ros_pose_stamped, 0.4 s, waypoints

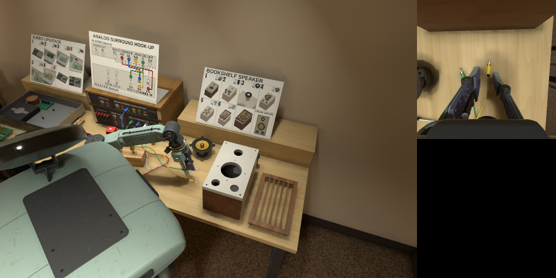R 237 -517 878, -23 -15 -96, -48 88 -3, 26. Base. Camera -506 -9 1921, 56 -47 -68, -64 -76 1
pose: {position: {x: 0.2367, y: -0.5173, z: 0.8776}, orientation: {x: 0.241, y: -0.960, z: 0.047, w: 0.131}}
gripper: {position: 0.0263}
base: {forward: 0.0000, left: 0.0000, turn_left: 0.000}

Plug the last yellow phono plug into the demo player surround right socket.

pose: {position: {x: 0.2294, y: -0.5160, z: 0.8213}, orientation: {x: 0.223, y: -0.966, z: 0.028, w: 0.127}}
base: {forward: 0.0000, left: 0.0001, turn_left: 0.000}
